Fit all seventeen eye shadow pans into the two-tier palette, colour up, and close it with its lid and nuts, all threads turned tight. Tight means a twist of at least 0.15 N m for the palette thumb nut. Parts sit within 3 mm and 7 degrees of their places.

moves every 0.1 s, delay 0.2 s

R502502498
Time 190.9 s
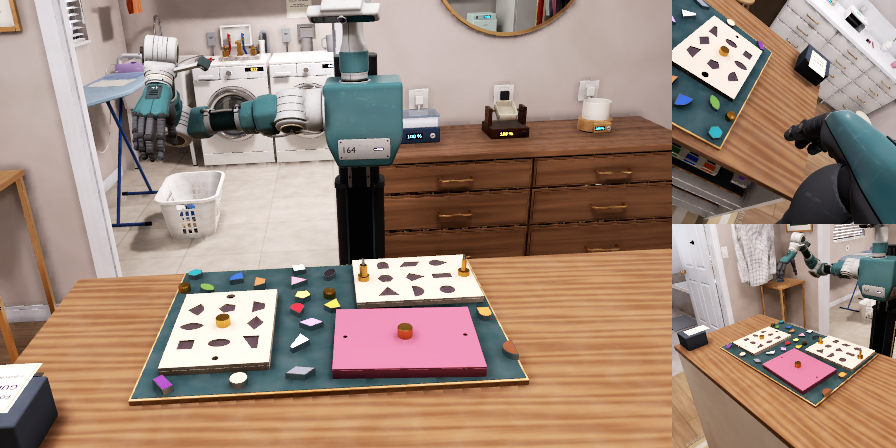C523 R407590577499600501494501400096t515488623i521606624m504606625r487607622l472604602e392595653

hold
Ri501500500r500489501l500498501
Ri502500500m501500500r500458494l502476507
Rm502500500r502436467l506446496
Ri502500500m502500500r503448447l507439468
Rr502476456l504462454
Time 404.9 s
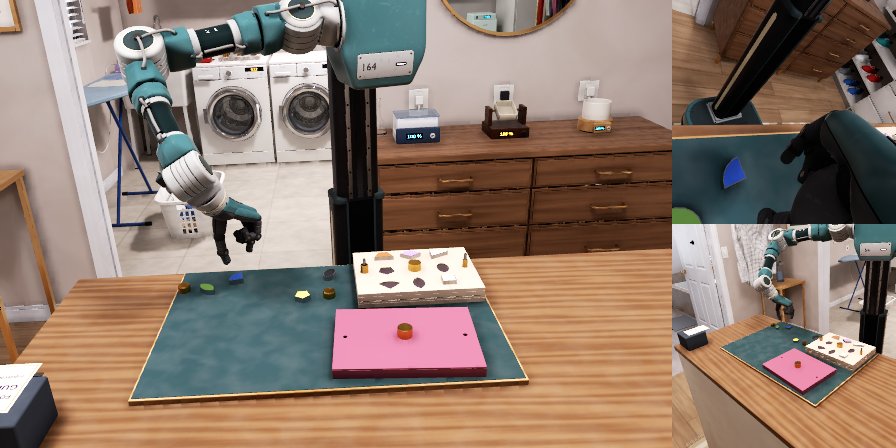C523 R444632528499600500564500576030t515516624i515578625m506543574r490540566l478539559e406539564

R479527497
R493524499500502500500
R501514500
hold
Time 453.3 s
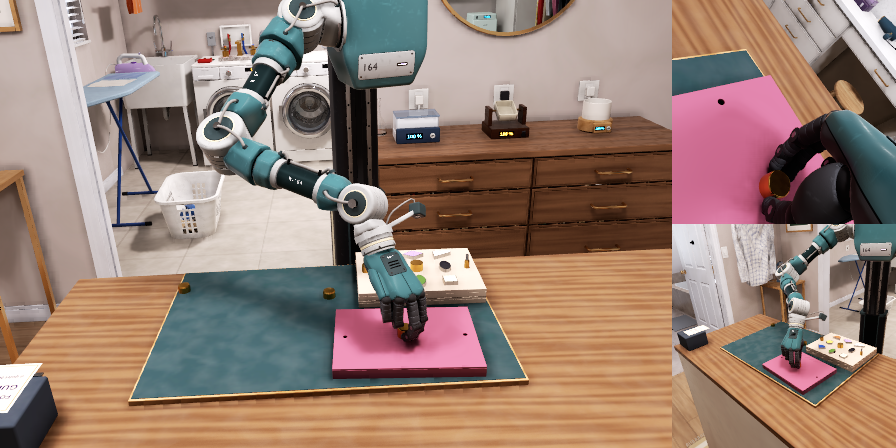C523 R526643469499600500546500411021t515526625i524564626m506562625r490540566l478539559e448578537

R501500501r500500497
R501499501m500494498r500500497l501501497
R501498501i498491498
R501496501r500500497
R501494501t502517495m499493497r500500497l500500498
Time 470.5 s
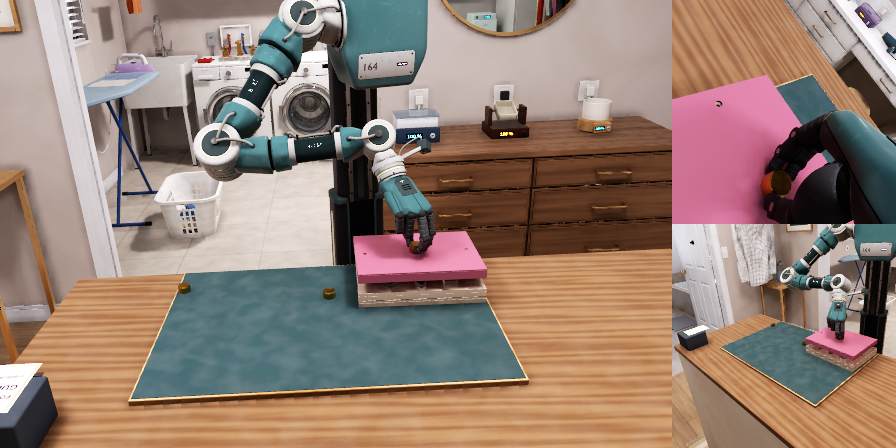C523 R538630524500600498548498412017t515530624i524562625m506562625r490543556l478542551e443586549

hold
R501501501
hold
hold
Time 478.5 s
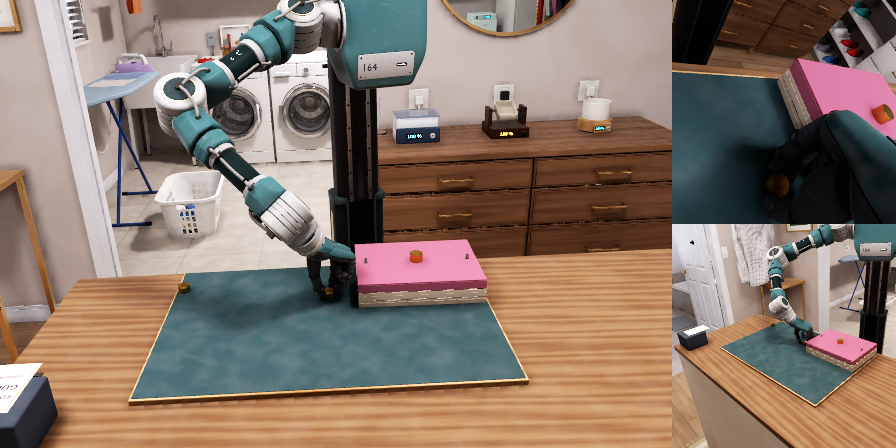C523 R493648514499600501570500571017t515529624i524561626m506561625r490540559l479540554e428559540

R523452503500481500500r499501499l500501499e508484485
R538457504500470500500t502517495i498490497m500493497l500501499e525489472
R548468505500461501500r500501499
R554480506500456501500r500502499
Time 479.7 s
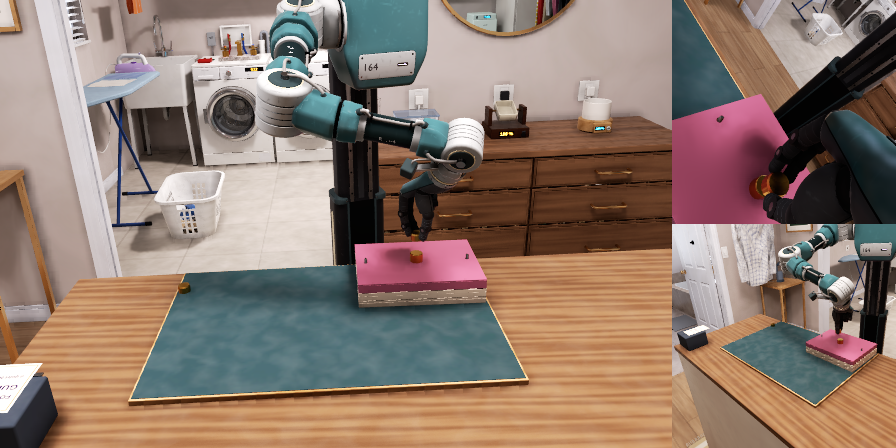C523 R540621519498600499444499583016t515529624i524561626m506560625r490543556l478542551e483555515

R541505506500466500500
R526511504499478499500e532504510
R511515502499489499500e513513508
R501512501e503511504
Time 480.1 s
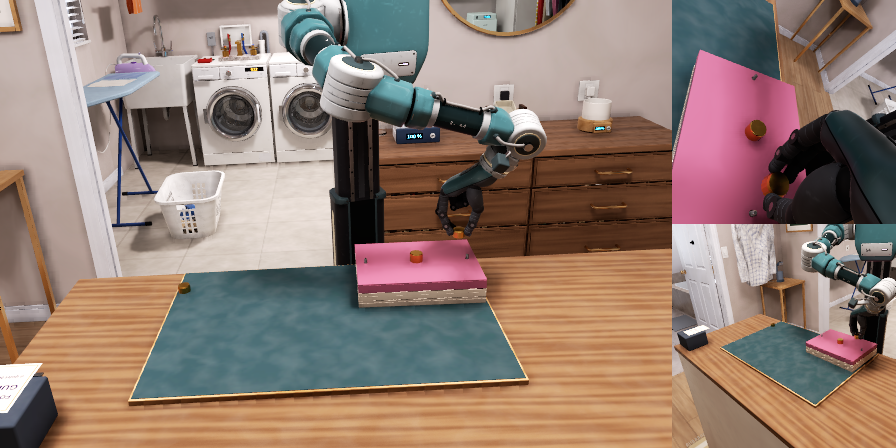C523 R560622521498600498408498539016t515529624i524561626m506560625r490543556l478542551e511551518

R499505500e500503501
hold
hold
R500500501500500500500
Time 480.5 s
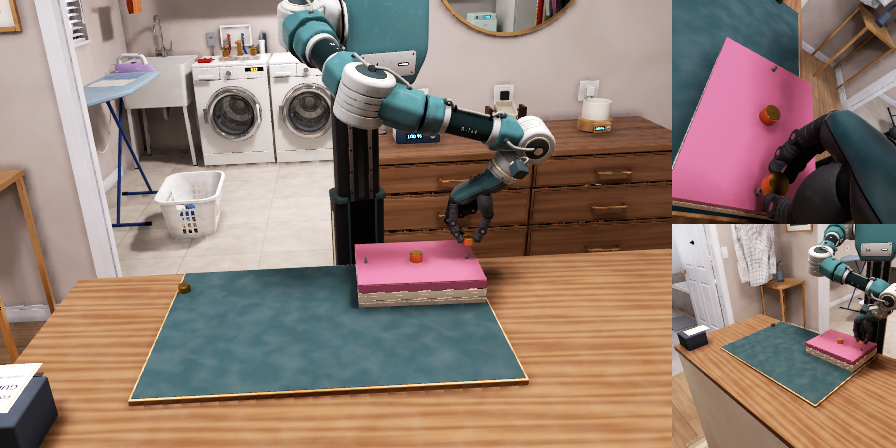C523 R563626522498600498404499530016t515529624i524561626m506560625r490543556l478542551e514555521

hold
R499502501
R499504501
R499506501500501500500e499505501
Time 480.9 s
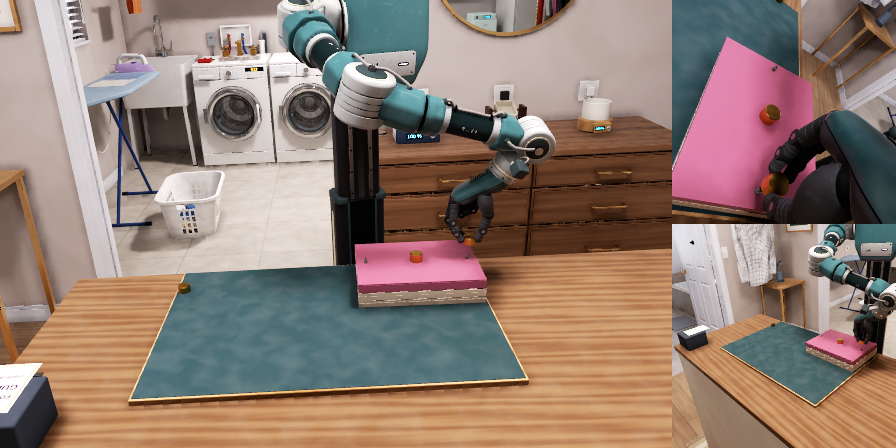C523 R563626522498600498404499530016t515529624i524561626m506560625r490543556l478542551e514555521

R499507502e499508502
R498507502e498507502
R499506501e499505502
R499507501500501500500e500505502
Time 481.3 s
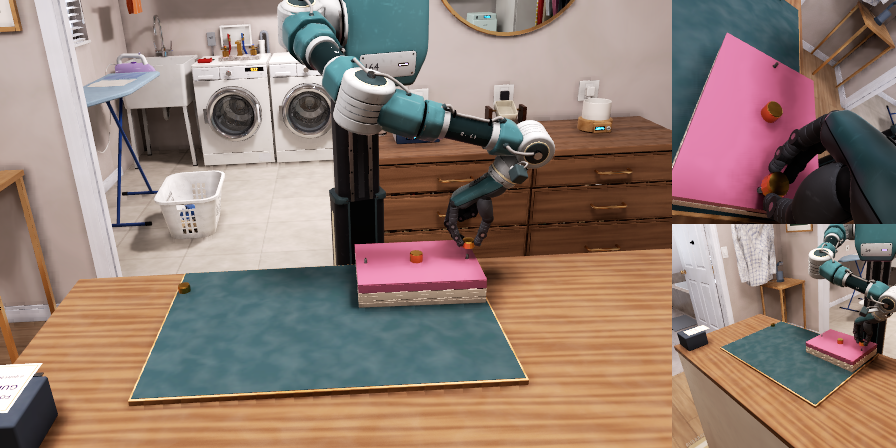C523 R563629522498600498405499530016t515529624i524561626m506560625r490543556l478542551e514558522

R499507502
R499506501
R500506501
R500505501
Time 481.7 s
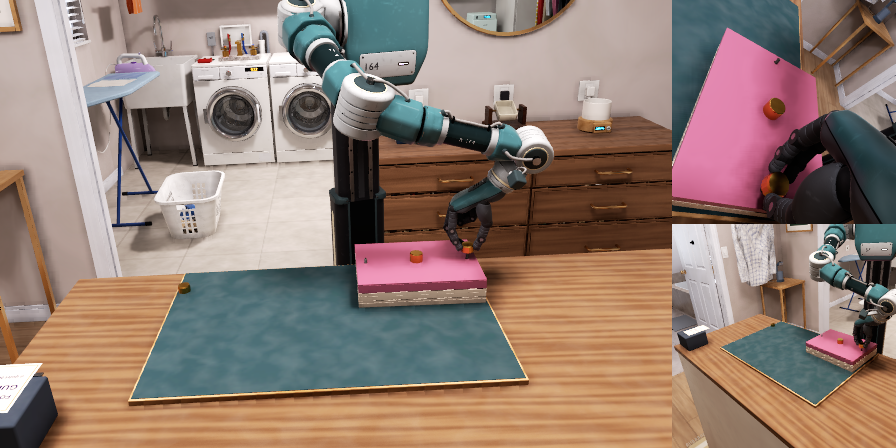C523 R563631522498600498405499531016t515529624i524561626m506560625r490543556l478542551e514560523

R500504501
R499503500
hold
hold
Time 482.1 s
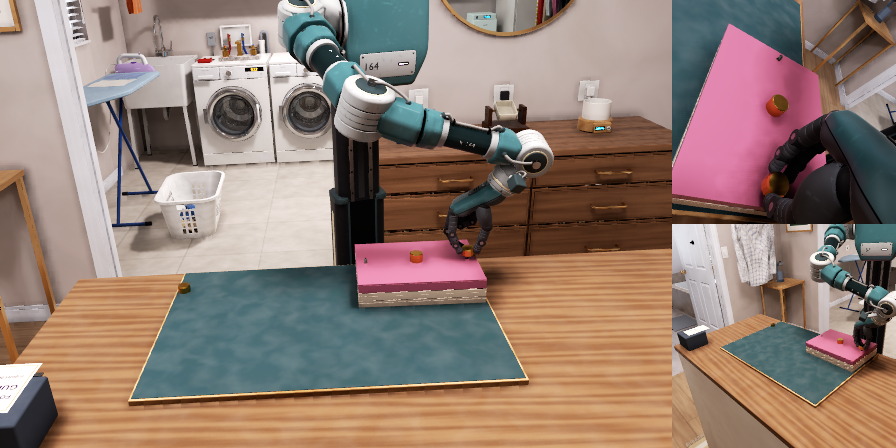C523 R563633522498600498405499531016t515529624i524561626m506560625r490543556l478542551e514561524

R500501501
R500501502
hold
R499501502
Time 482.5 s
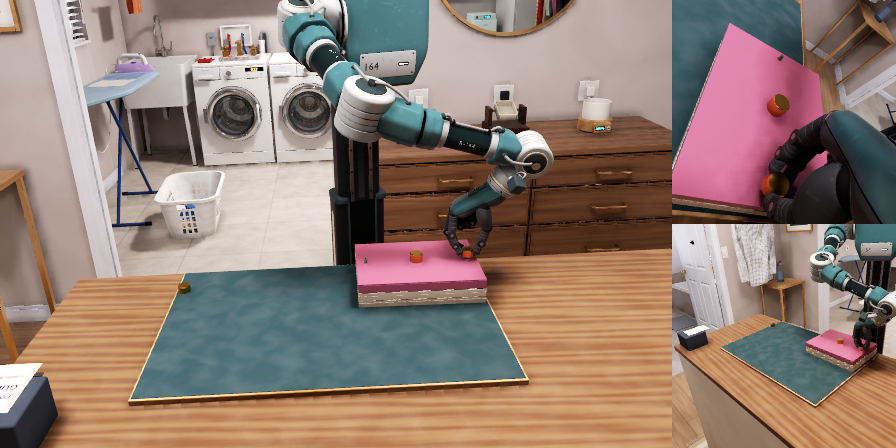C523 R563633522498600498405499531016t515529624i524561626m506560625r490543556l478542551e514562524

R498501501
R499502501
R500503501
R500504501
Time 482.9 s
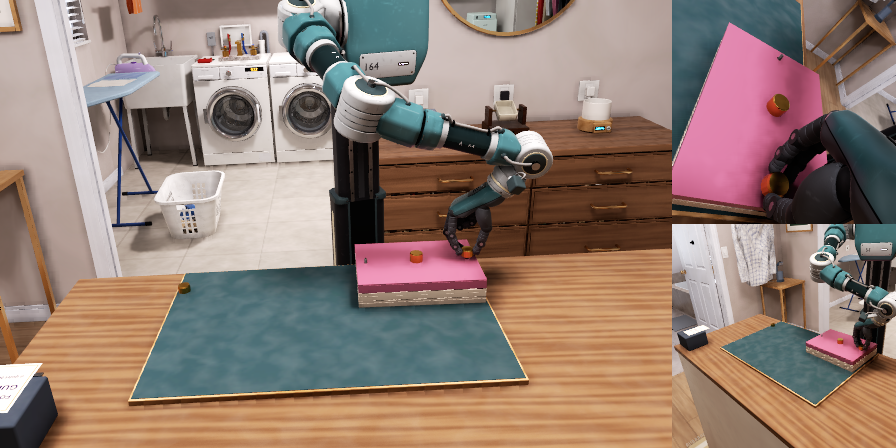C523 R563633522498600498405499531016t515529624i524561626m506560625r490543556l478542551e514562524

R500505501
hold
Ri498489496m500495498
R499501501
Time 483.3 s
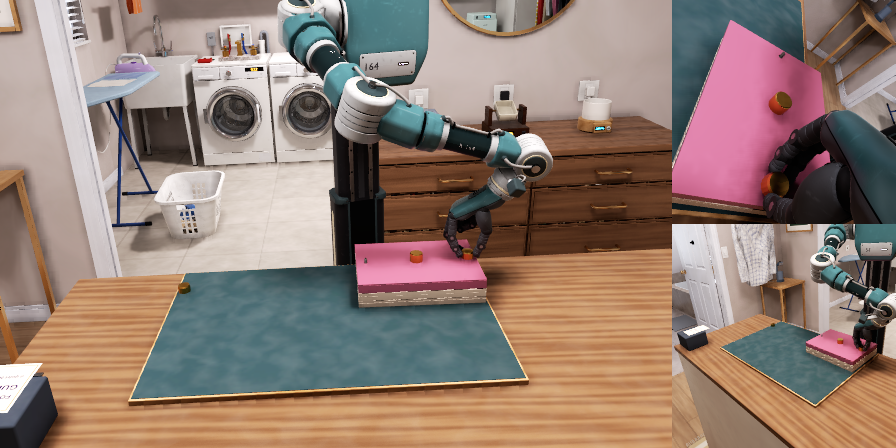C523 R563634522498600498405499531016t515529624i524561626m506560625r490543556l478542551e514562524

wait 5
R500501501500513500500t501519494m500494498
R500502501500528500500t501520494i498488496
R499502501500543500500m500493497e488502496
R499502501500553500500t503520494e478500493
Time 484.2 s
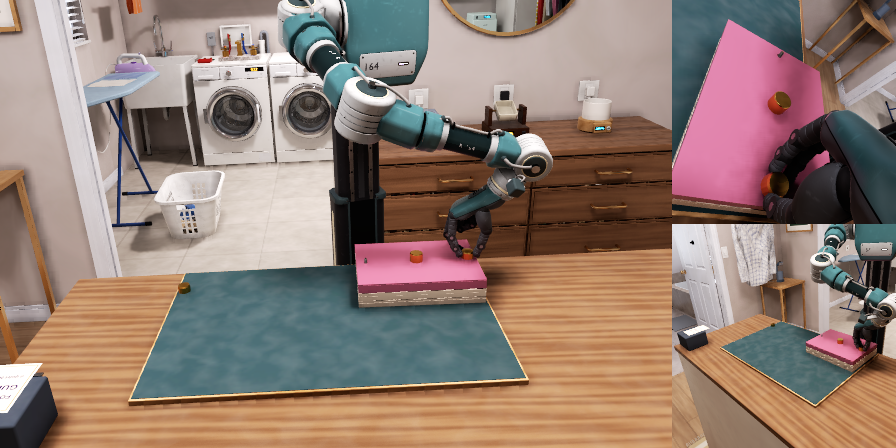C523 R563634522498600498407499537016t515529624i524561625m506560625r490543556l478542551e514563524

R500502501500558500500
R499501501500560500500
R499501501500560499500
R499501500500560499500
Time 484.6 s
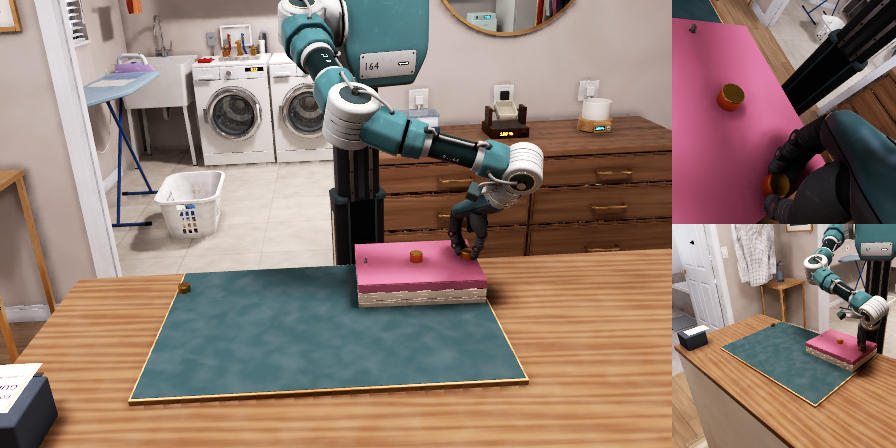C523 R563635522497600498453500588016t514529624i524560625m506560625r490543556l478542551e506565523

R499501500500560500500
R499501500499559500500
R499501501499557500500t505520493e446506510
R499501501500555499500
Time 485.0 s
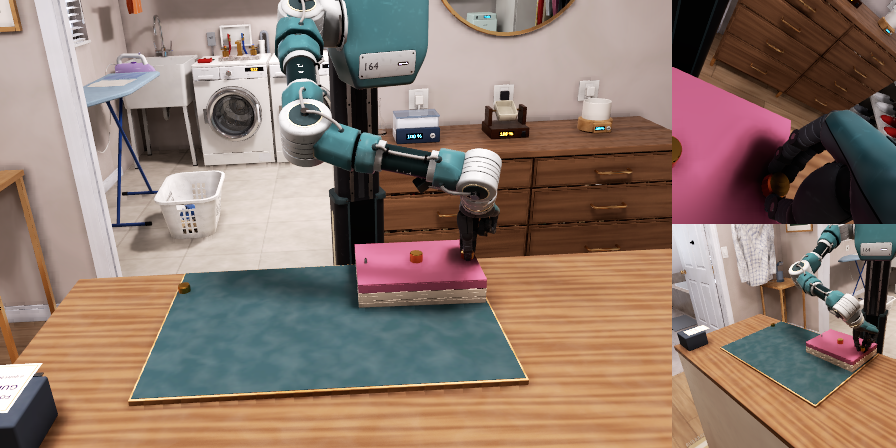C523 R563635523497600499536502593016t513529624i524560625m506560625r490543556l478542551e485572523

R499501501500552499500e460509516
R499501501499550499500e468516521
R499501502499549500500
R499501502499548500500
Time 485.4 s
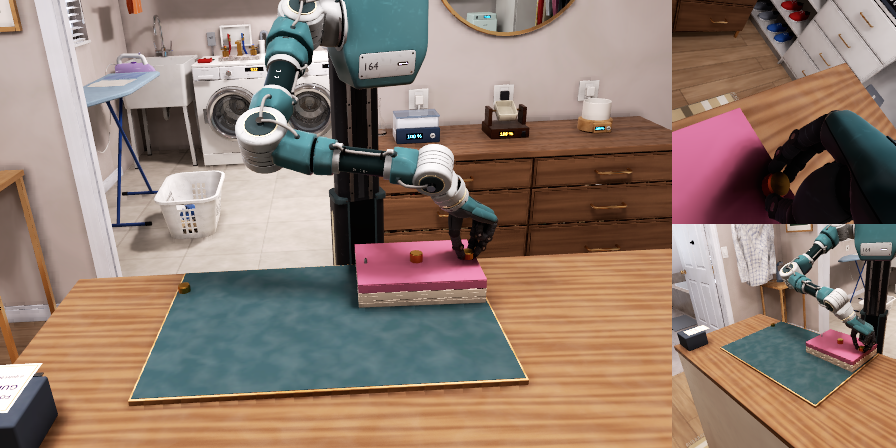C523 R563635523498600500592502540016t514530624i524561626m506561625r490543556l478542551e465576528

R500501502500548500500t506519494m499491496
R500501502499551500500
R500501502499556500500
R500501501499560501500
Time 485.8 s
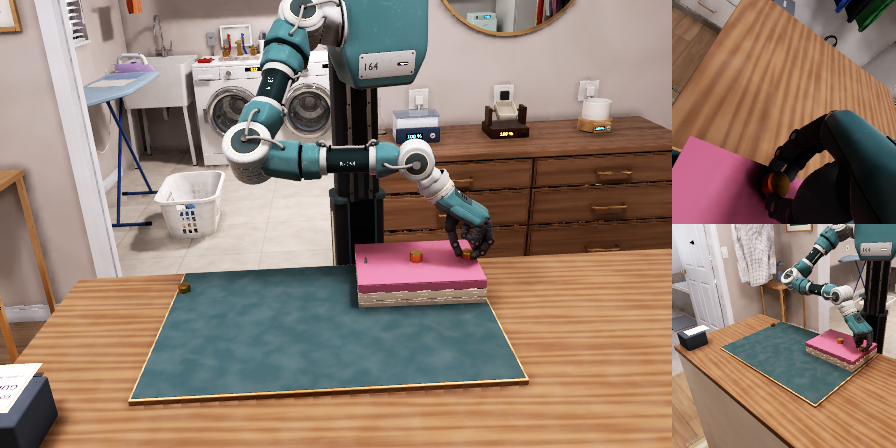C523 R564635524499600501596501473016t514530624i524561626m506561625r490543556l478542551e459585538

R500501501499560501500
R499501501499548501500
R499501501499532501500
R499501501500522501500
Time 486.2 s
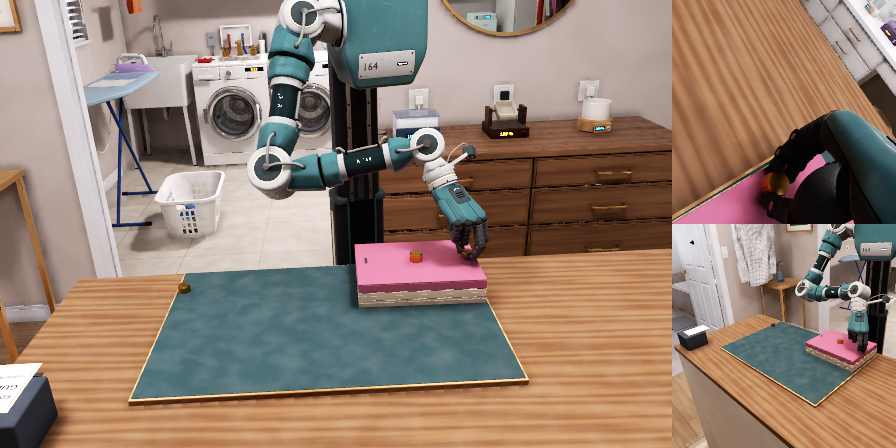C523 R564635524500600500546500411016t516530624i524561626m506560625r490543556l478542551e470601553

R499501501500518501500i497486495m500493497
R499501501500512501500
hold
hold
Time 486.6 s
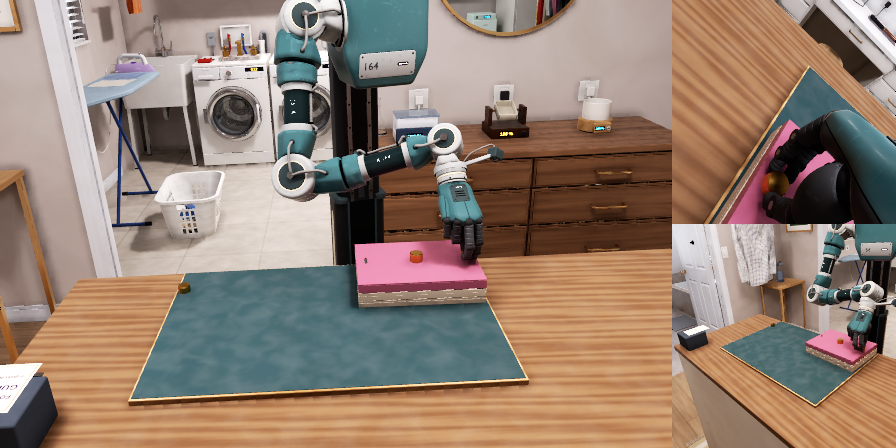C523 R564634523501600499510499401016t517530624i524562626m506560625r490543556l478542551e480606560

R500501501t501516495i499488496m500495498
R501500501500498500500t500507498i500495498m500498499
R501500501500487500500t500499500i500501500m500501500
R501500500499473500500t500499500i499501500m500501500e475489483
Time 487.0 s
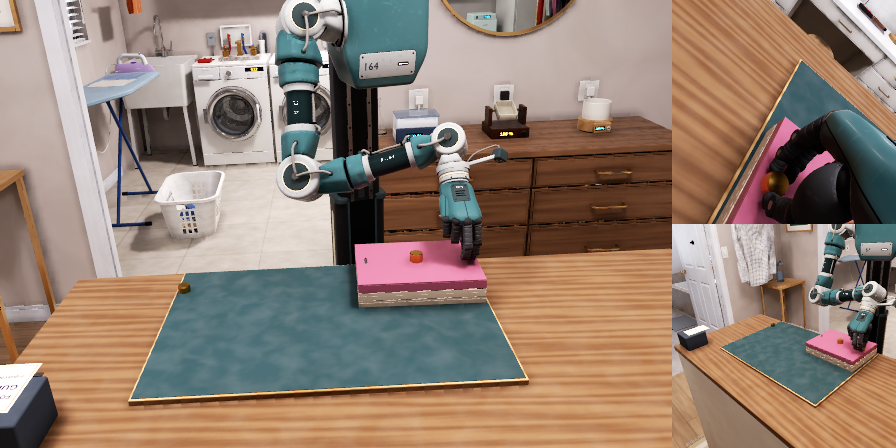C523 R564634523500600499506499400016t517530624i523562626m506560625r490543556l478542551e482606560

R501500500499458500500t500498500i499502500m500501500
R500501501500447500500t500498500m500502500
R500501502501441500500t500496500i500504500m500505500e457464463
R500500502501441499500t499495500i500507500m500509500r500499502l500499501
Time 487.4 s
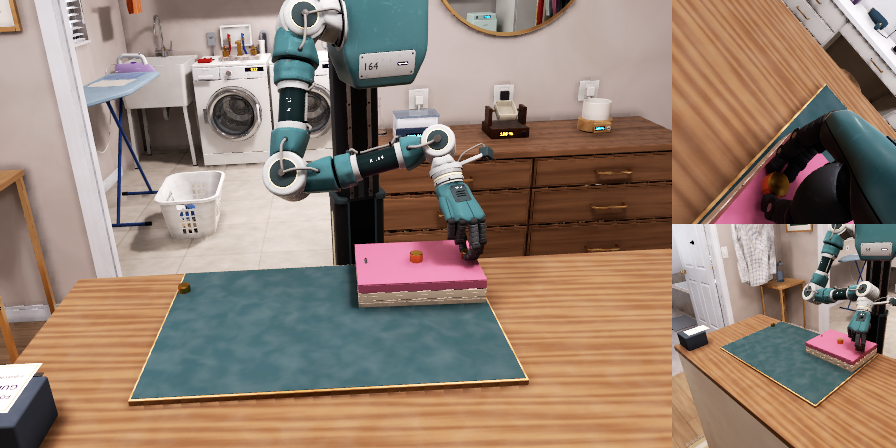C523 R564635523499600498540499408020t517528624i523564626m506562625r490543556l478542551e473602555

R501500500501445499500i501506500m501509500r500498506l501498505
R501500500500448499500t499498500m501505500r500498504l500498504
R501500500500450499500r500499506l501498506
R501500500501452499500t499500500m500499500r500499505
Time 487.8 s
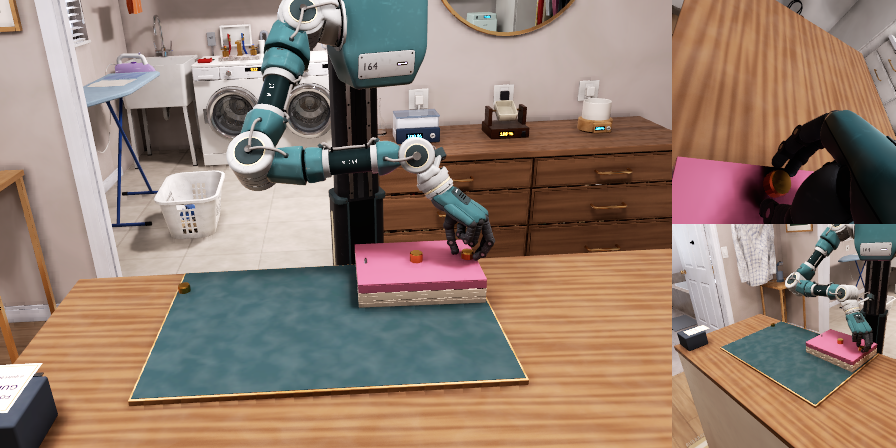C523 R564635524498600500594502466032t516523624i523570626m506570625r490542558l478541552e460588540

R502500500501452500500l501499504
R502500501500449500500r500500502
R502500502500447500500r500500501l500500501
R501500501501444500500r500500501
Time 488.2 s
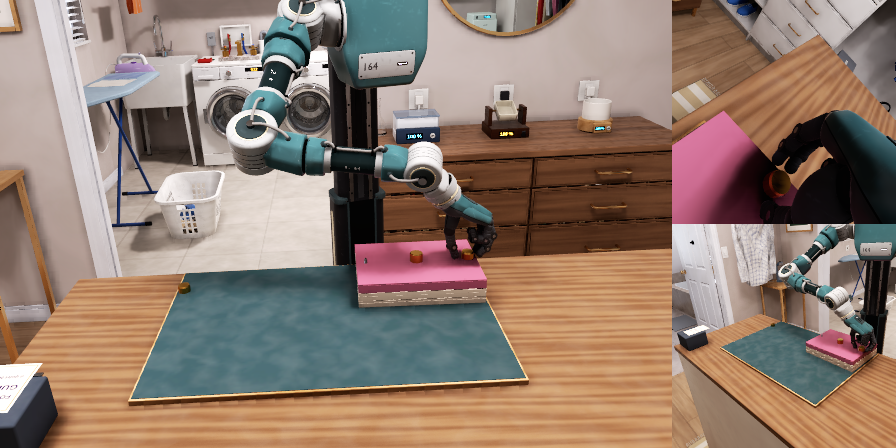C523 R563635523498600500594502535034t515522624i524571626m506571625r490540565l479539558e464576528

R501501501501441500500
R501501501500440500500
R500501502500440500500
R500500502500440501500
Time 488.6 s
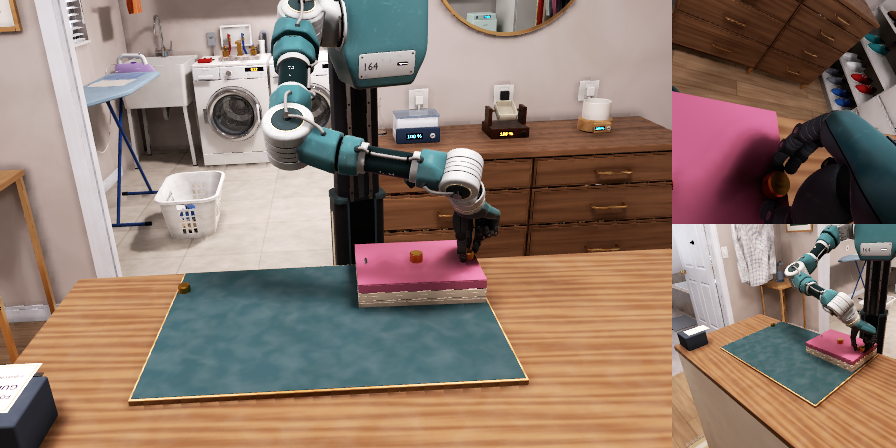C523 R563635523498600499541501591034t515522624i524571626m506571625r490540566l479539559e483573523

R500501501499440501500e549482500
R500501501499441501500
R499501500499442501500
R499501500499454501500
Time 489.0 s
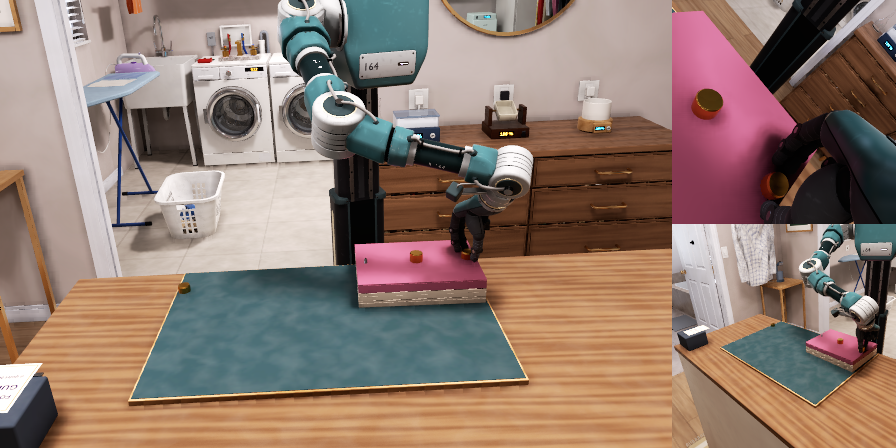C523 R563635523499600499458500591034t515522624i524571626m506571625r490540566l479539559e504567523

R499501500499468501500e512488499
R499500500500477500500
R499501500500482500500
R499501501500489500500e500500500
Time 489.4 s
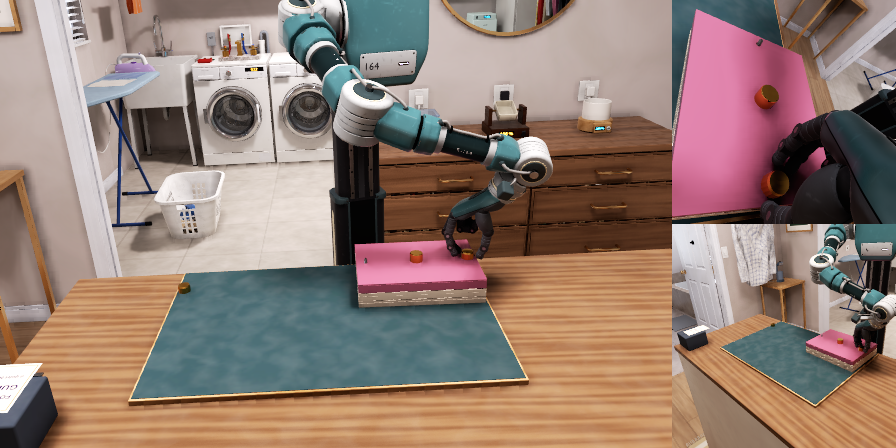C523 R563635522498600498411499546034t515522624i524571626m506571625r490540566l479539559e514563524

hold
hold
hold
hold
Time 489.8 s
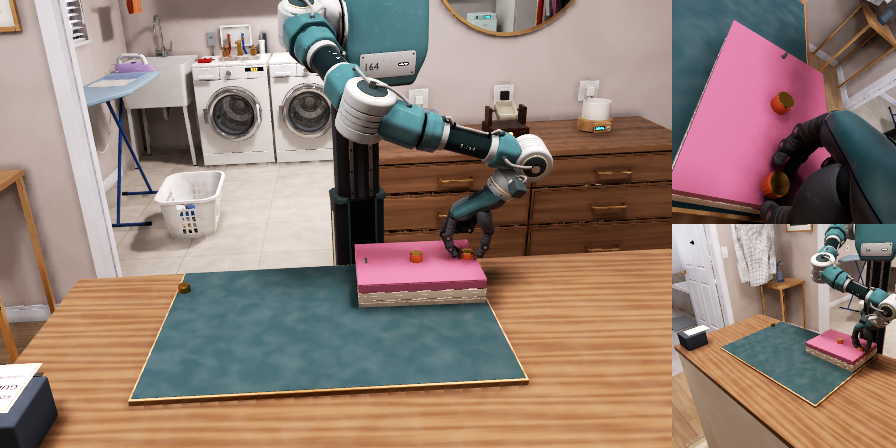C523 R563635522498600498404499529034t515522624i524571626m506571625r490540566l479539559e515563524

hold
R499500501
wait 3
Rt500505500i500494500m500495500
hold
R499501501i500493500m500495500
Rt500504500i500493499m500495500
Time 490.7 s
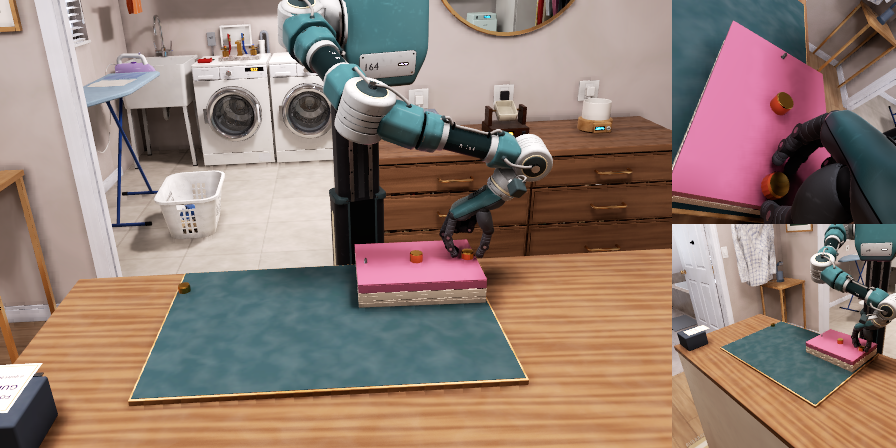C523 R563635522498600498404499530032t515523624i524570626m506570625r490540566l479539559e514563524

Rt500504500i500493499m500495500
Rt500499500i500494500m500495500
Ri499500500m500495500
Rt500505499i499499499m500499499
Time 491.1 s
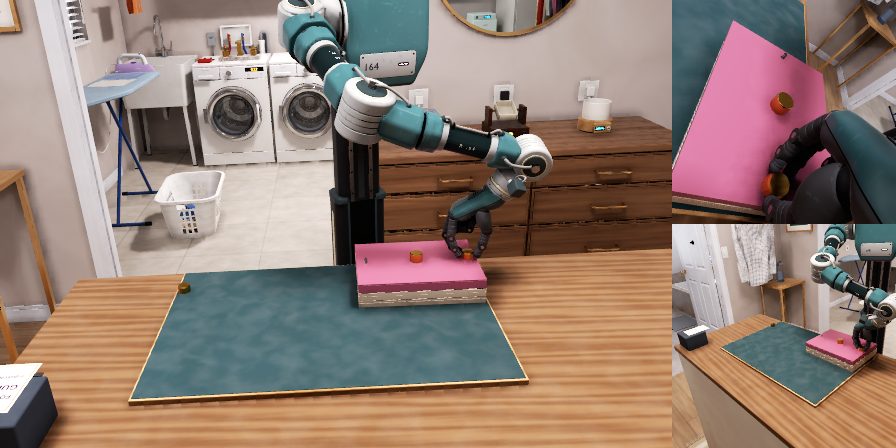C523 R563635522498600498404499530020t515528625i524562625m506563625r490540566l479539559e514563524

Rt501514497i499496498m500497498r500500498l500501498
Rt501517496i499493498m500495497r500500497l501500497
Rl501501497
Ri499492498m499493498r500500497l501501497
